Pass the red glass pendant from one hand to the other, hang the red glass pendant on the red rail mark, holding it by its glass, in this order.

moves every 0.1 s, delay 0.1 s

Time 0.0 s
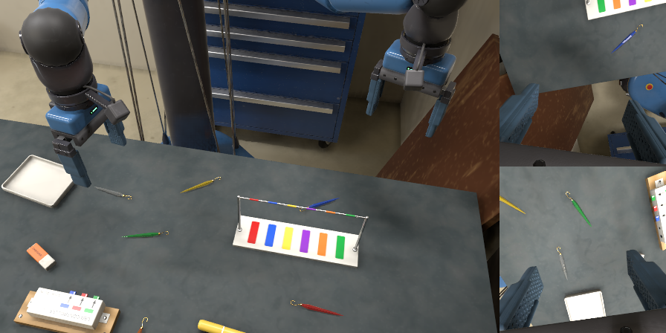C550 R438644373504600491463493408094e412608451 L565634387501600493417505555094e529602458

hold
B502504499
B506516497
B511530495
B515542493
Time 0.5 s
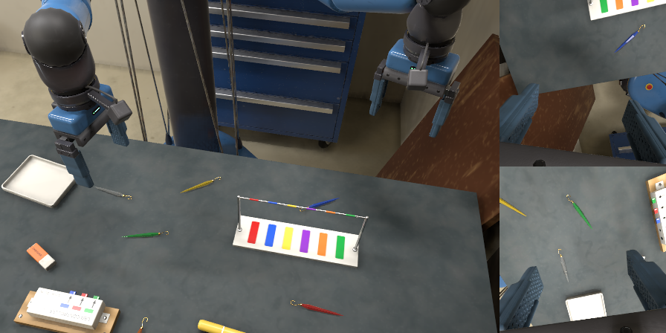C550 R442644372505599491462493408094e418608451 L569633385502600493417506556094e536602456

L508504499 B518549493
B519551492
B517547492
B513537494
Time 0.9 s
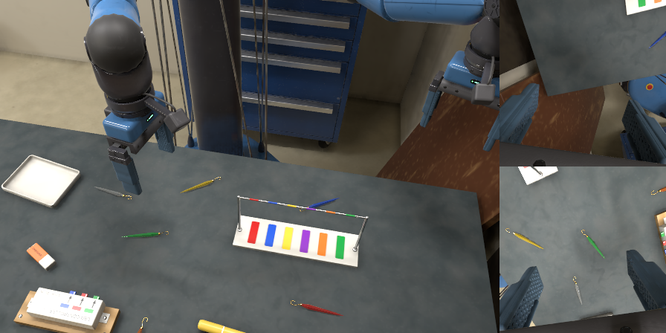C550 R465644368503600491460493409094e440608448 L593635378500600493418504558094e557602450

B508523496
hold
hold
hold
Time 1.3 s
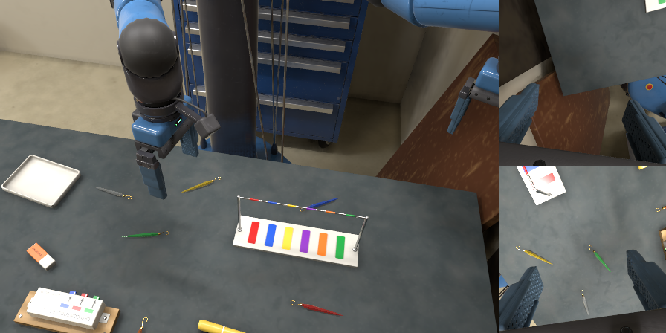C550 R468644367503600491459493409094e445608447 L596634377501600493419505558094e563602449

hold
hold
hold
hold
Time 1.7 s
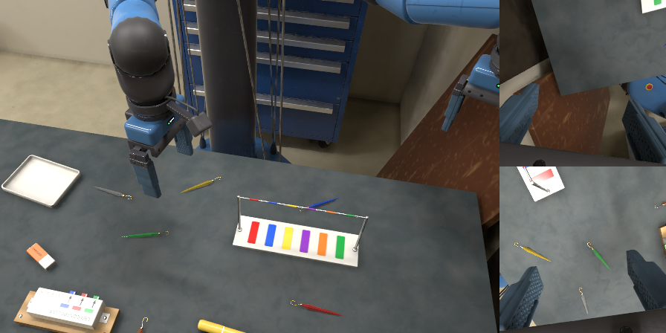C550 R468644367504600491459493409094e445608447 L596634377501600493419505558094e563602449

hold
hold
hold
R508499494500499498460 L489498501497500502460
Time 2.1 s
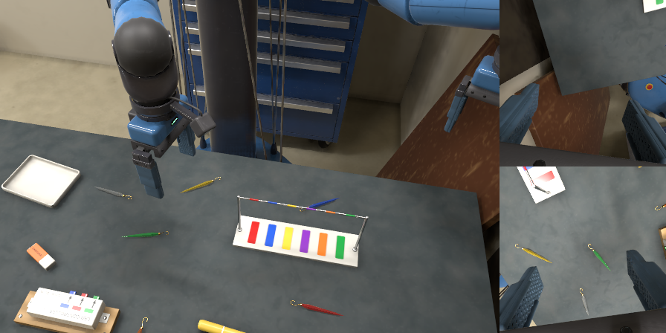C550 R468644368504600491459493409094e445608447 L596634377501600493419505558094e563602449

R520499487499498495460 L479497502494500504460
R530498481498497493460 L467495504492500507460
R536497477498497491500 L457493505492500509500
R540496473498496489460 L450491506492501511460
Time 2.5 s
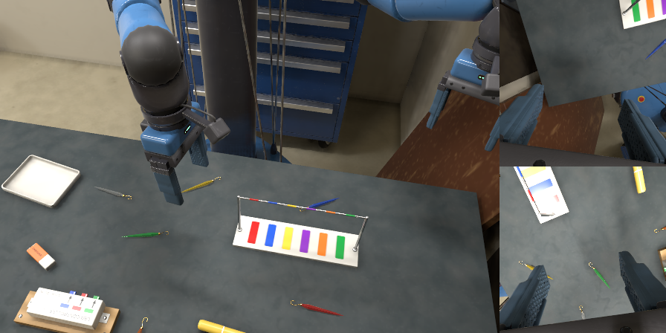C550 R480644360514598489462495408064e448606440 L582632378492598482418504558070e558606456

R542496472498496488468 L446490507492502513460
R543496471497496488500 L445490507494502514465
R544496470497496488500 L446490507496503515500
R545496470497496488500 L446490508498504516500
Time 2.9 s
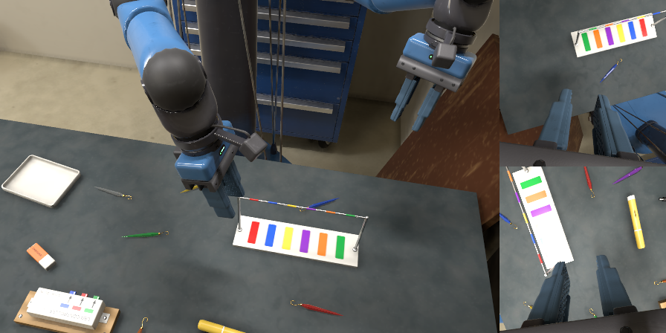C550 R498642347531594488467498405032e454600428 L559627382472593474421493560021e552609465

R544495471497496488500 L446490509499505516500
R540495474497496488500 L449490509501505515500
R535496477498496490500 L453491508502505514500
R529497480498497492500 L459492507502505512500
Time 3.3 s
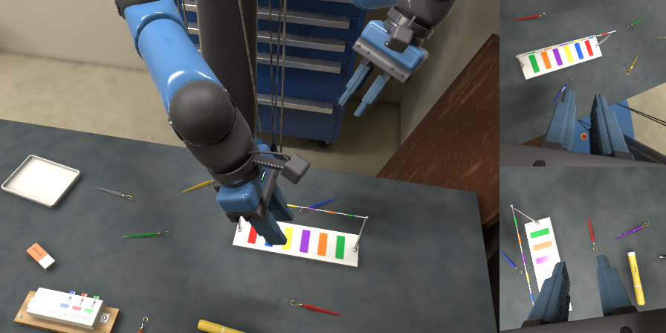C550 R516641335547588487473500404032e459593417 L537623385452585478428476566021e549609468

R525497483498499494500 L465493507503505510500
R519498487 L472494506503504509500
R514498490 L480496504502503507500
R508499494 L489498503501502504500
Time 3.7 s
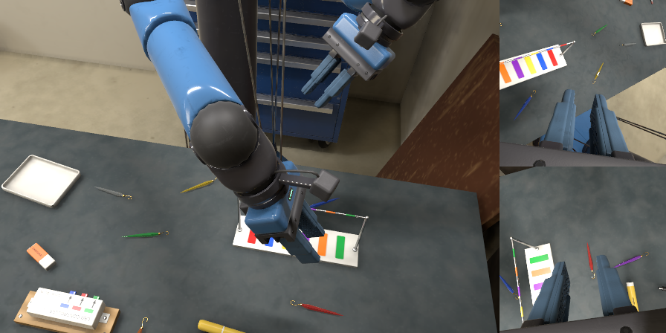C550 R525640329551585486474500403032e464586410 L524621388440579484436465568021e548610469

R503499499500499500500
hold
hold
R499501500
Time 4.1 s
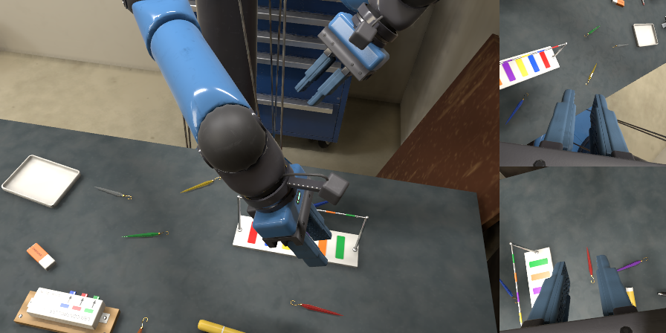C550 R526640328551585487475500403032e464585410 L523621388439578485437464569021e548610469

R499504500e499504500 L500503500e500503499
R500509500e500510501 L500509500e500509499
R500515500e500517501 L500515500e500516499
R500521500e500520500 L500521500e500520500
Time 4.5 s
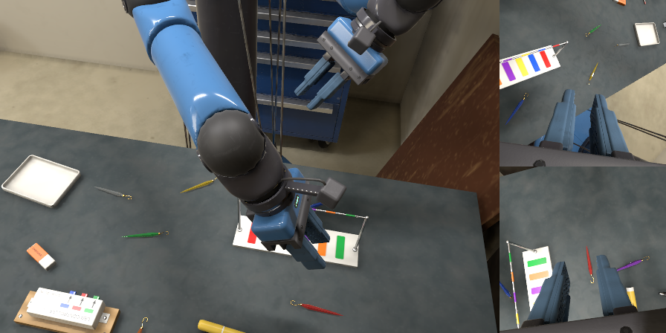C550 R525644328551585487475500403032e464589410 L523625388439578485437464569021e548613469

R500526500e500521500 L500526500e500521502
R500525500e500521500 L500525500e500521502
R500521500e500521500 L500521500e500521500
R500520500e500521500 L500520500e500521500
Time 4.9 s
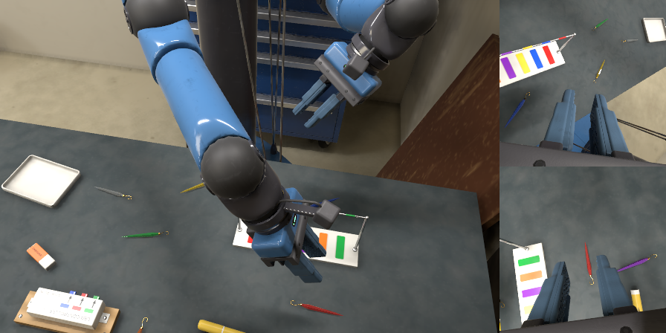C550 R525655328551585487475500403032e464598409 L523636388439578485437464569021e548623469

R500520500e500521500 L500521500e500521500
R500520500e500521501 L500520500e500521500
R500521500e500521501 L500521500e500521500
R500520500e500521501 L500520500e500521500
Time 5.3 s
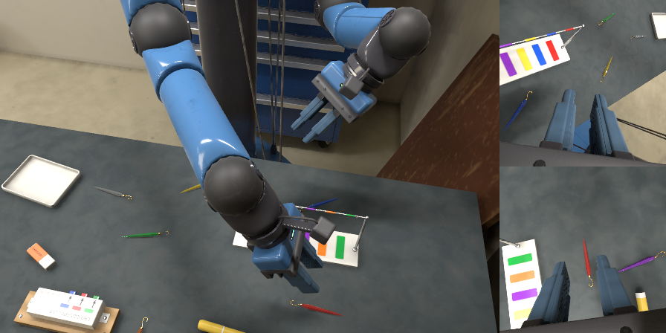C550 R526664328551585487475500403032e464608409 L523645388439578485437464569021e548632469

R500520500e500521501 L500520501e500521500
R500520500e500522501 L500520501e500521500
R500520500e500522501 L500520500e500521499
R500517500e499522501 L500517500e500521498
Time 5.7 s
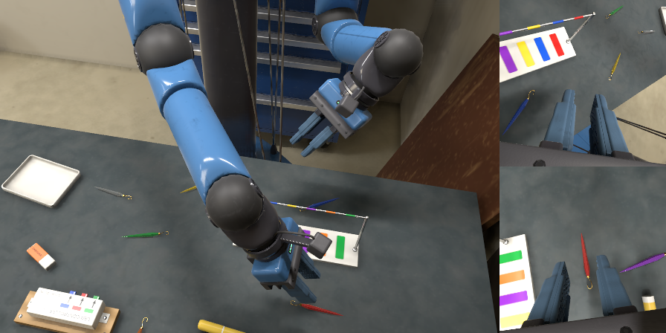C550 R526673328551585487475500403032e464617409 L523654388439578485437464569021e548642469

R500512500e499519501 L500511500e500517497
L500505500
hold
hold
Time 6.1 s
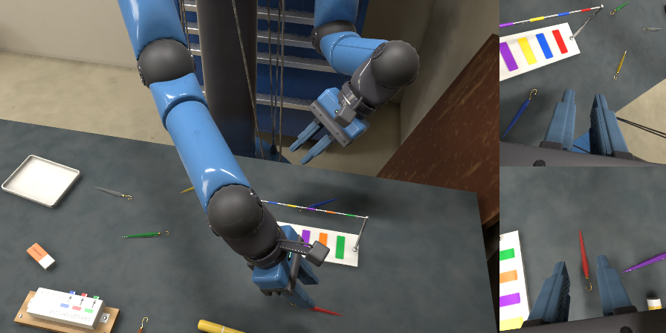C550 R526676328551585487475500403032e464622409 L523657388439578485437464569021e548646468

hold
hold
R503511500500500500488
R506521499
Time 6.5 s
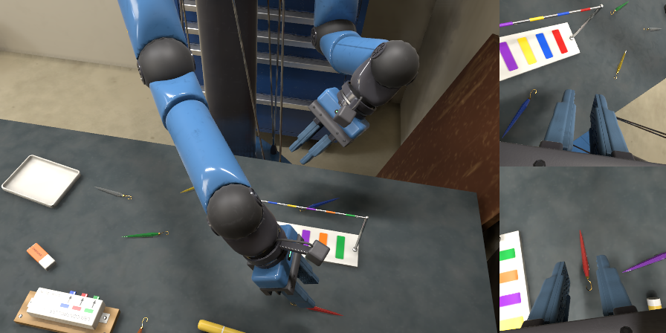C550 R526678328551585487475500403032e464621409 L523657388439578485437464569021e548646468

R507523499
R506521499
R505518499
R503512499
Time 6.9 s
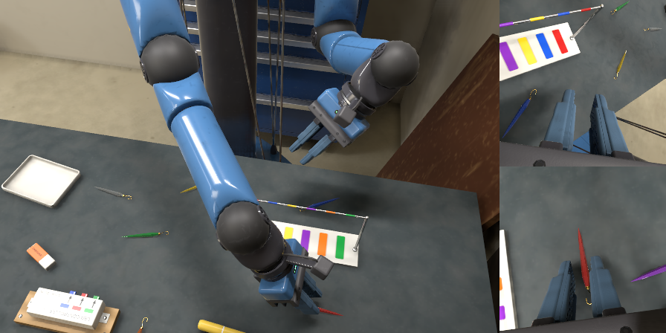C550 R529687328551585487475500403020e467617406 L523657388439578485437464569021e548646468

R501506500500501500500
hold
hold
R499500501500500500487
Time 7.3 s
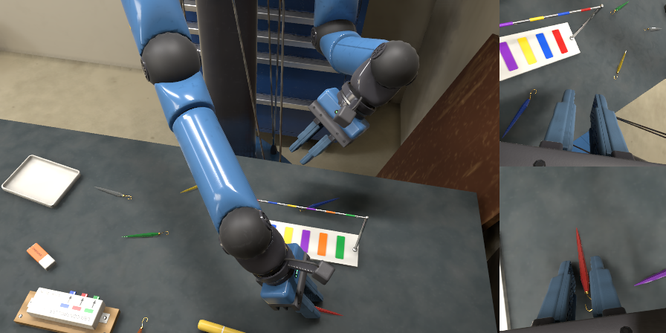C550 R529689328551585487474500403020e467616405 L523657388439578485437464569021e548646468

hold
hold
hold
hold
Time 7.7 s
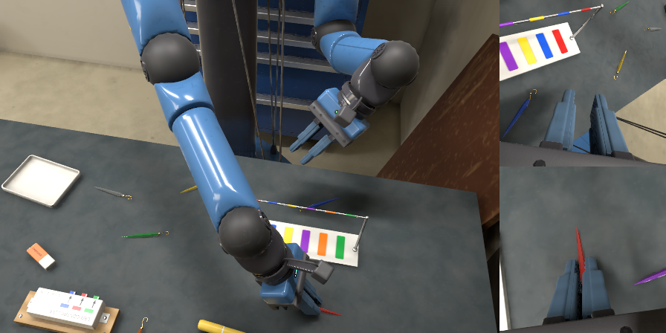C550 R529689328551585487474500403007e467617406 L523657388439578485437464569021e548646468

hold
R501500500500500500497
hold
hold
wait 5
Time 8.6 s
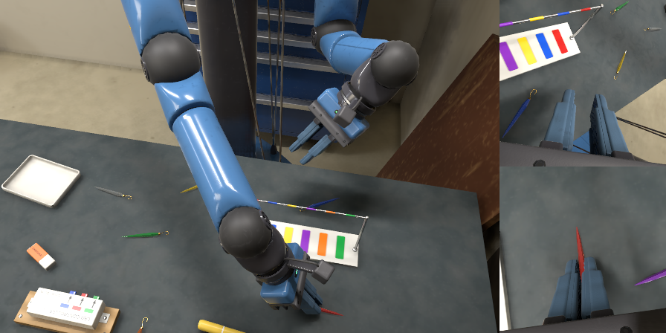C550 R529689328551585487474500403007e467617405 L523657388439578485437464569021e548646468

R501490502
R501479505499499500500
R500469510496495501500
R499464514493491501500
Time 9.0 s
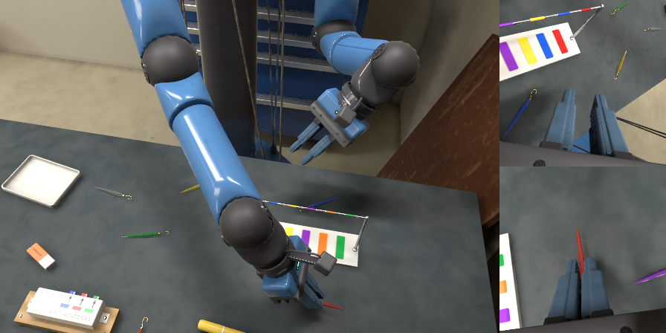C550 R529681330551585486477497403007e466622410 L523657388439578485437464569021e548646468

R499466516491488502500
R499471516490486503500
R499474516489485502500
R499475517489485502500
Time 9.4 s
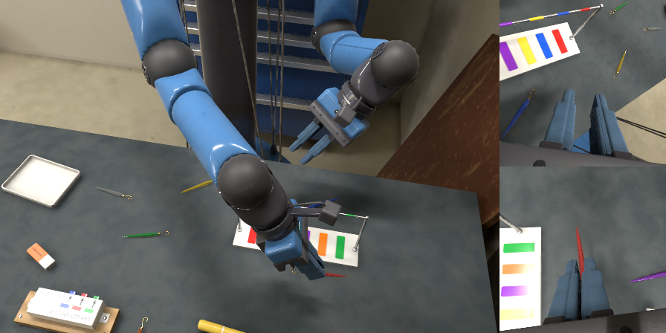C550 R529667337551584483497482402007e464629418 L523657388439578485437464569021e548646468

R498477519490485503500
R498478519490485503500
R497479519489486502500
R497481519489486502500
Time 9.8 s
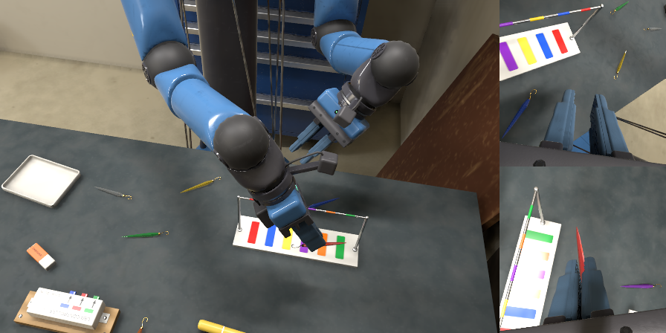C550 R528657345552583480519466408007e462633424 L523657388439578485437464569021e548646468

R497484518489485502500
R497486518489485503500
R497488518490486503500
R497489517490486502500
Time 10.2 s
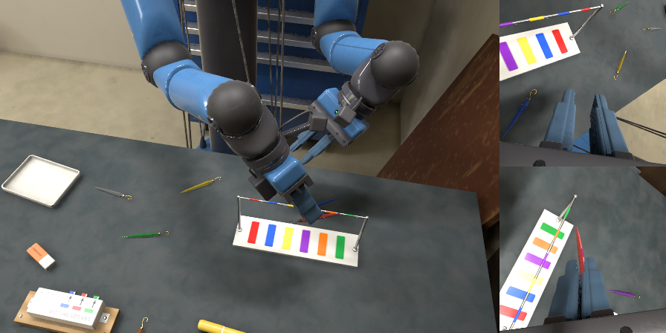C550 R526651353553582478540453421007e460636430 L523657388439578485437464569021e548646468

R497492516489485502500
R496494516489485503500
R496496515489486503500
R496498514490486502500
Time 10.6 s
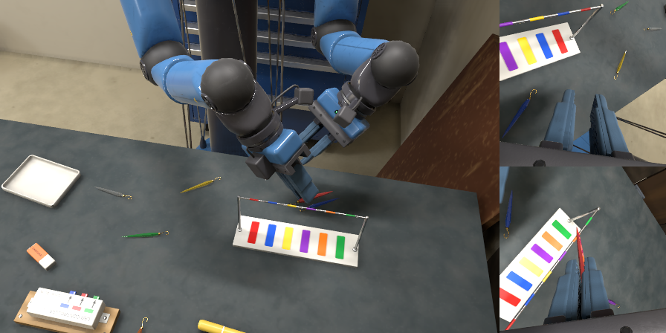C550 R525648360555580476557443441007e458639435 L523657388439578485437464569021e548646468

R495500514490486502500
R495502513489486502500
R495503512489486502500
R495504512489486503500
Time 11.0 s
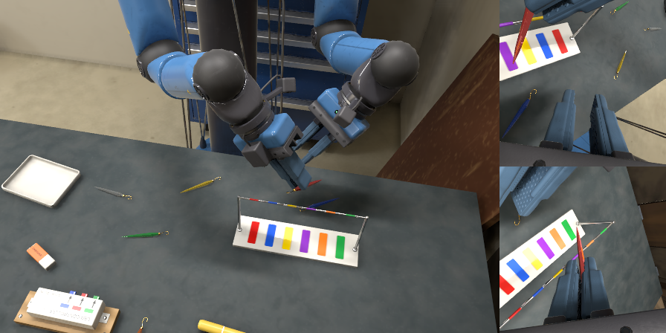C550 R523649366558578475570437465007e454642441 L523657388439578485437464569021e548646468

R495506512489485503500
R495507512490485503500
R494507511490486502500
R494507511489486502500
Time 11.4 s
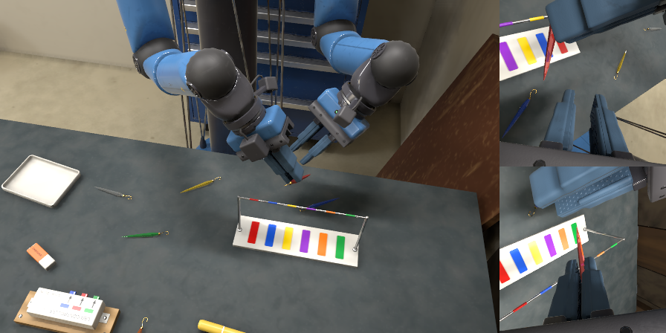C550 R520652371560576476577437492007e451644447 L523657388439578485437464569021e548646468

R494507511489486502500
R495508512489486502500
R495507513489486503500
R495506513489486503500 L501500500501500500500
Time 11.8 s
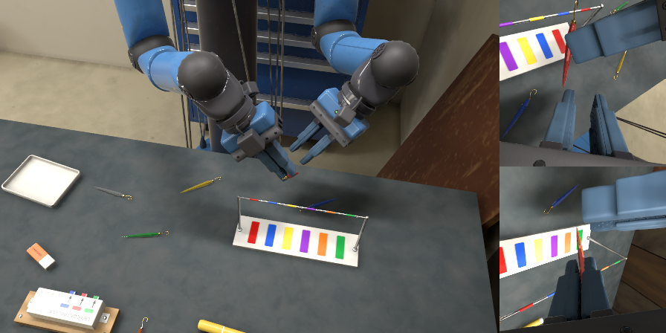C550 R518655376562575476578441519007e447646453 L523657388439578485437464569021e548646468

R495505513489486502500
R495503513490487502500 L501500500
R497501508494492502500
hold
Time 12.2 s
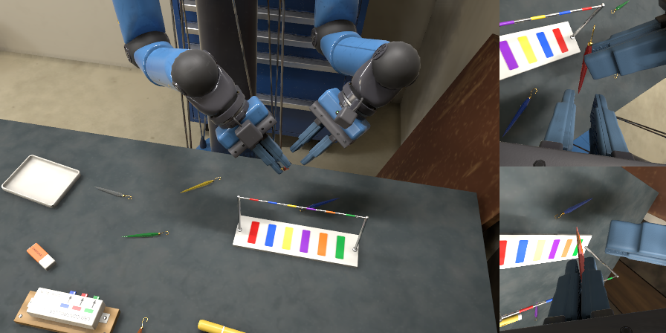C550 R516656381564573477575448541007e444647458 L524657388439578485437464569021e548646468

R501500501
hold
hold
hold
L495506499
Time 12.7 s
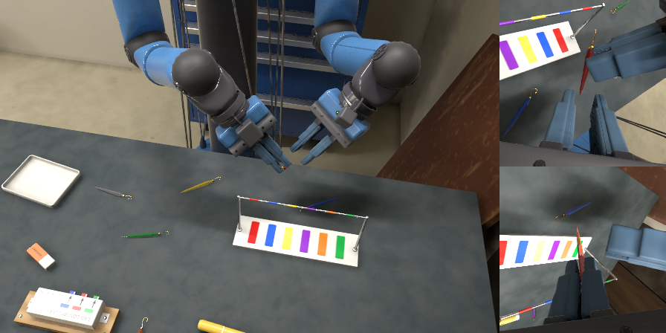C550 R516656381564574477575448541007e444647458 L524657388439578485437464569021e548646468

L491511497
L489513497499500501500
L490512497499500501494
L492510497
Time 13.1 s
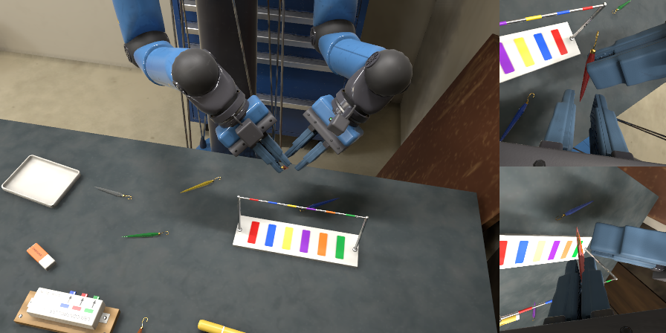C550 R516656381564574477575448541007e444647458 L520662387438577485437464569021e548646470

L494507498
L497504499
hold
hold
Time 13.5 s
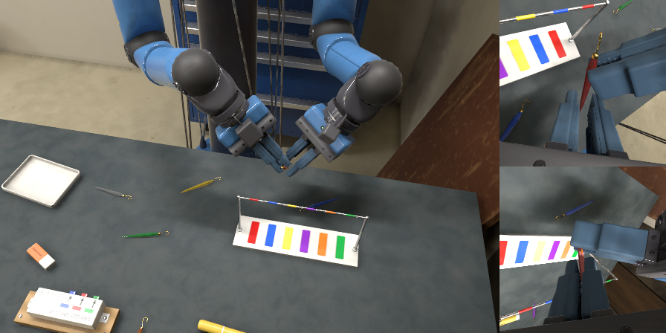C550 R516656381564574477575448541007e444647458 L518665386438577485437464569015e547646470

L500499500500499500492
hold
L499500500500500500497
hold
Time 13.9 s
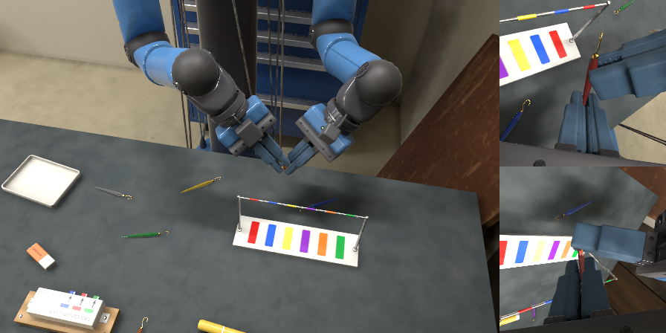C550 R516656381564574477575448541007e444647458 L518665386439577484437464568004e547646470

hold
L500499500500500500508
hold
hold
R500500500 L500500500
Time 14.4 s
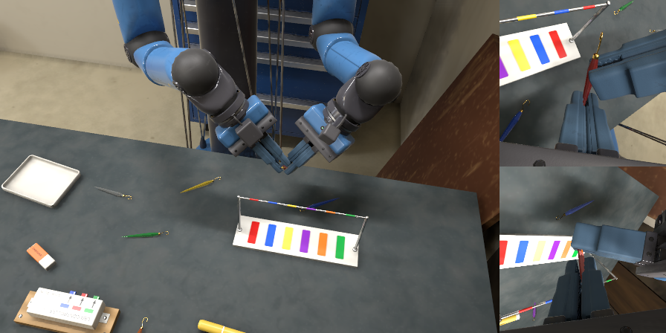C550 R516656381564574477575448541007e444647458 L518665386439577485437463568004e547646470

hold
hold
R500500500500500500513
hold
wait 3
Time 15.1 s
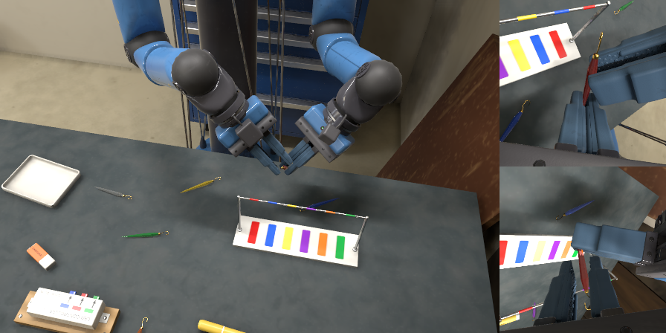C550 R516656381564574477575448541020e444647458 L518665386439577485437463568004e547646470

R500499500
R497496501
R490490503
R481485505501500501500
R473482506501500503500
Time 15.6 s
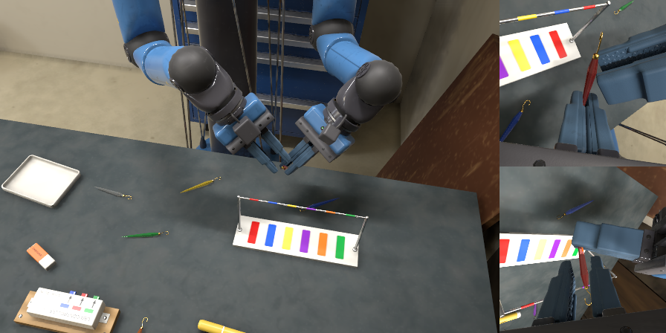C550 R513654382564574477575448541020e444647459 L518665386438577485437463568004e547646470

R469484506501500504540 L497501498496498500500
R468489504501500504540 L492505493490494501500
R471495503502500504540 L489507491486491501500
R476500502501500504540 L489507490485490501500
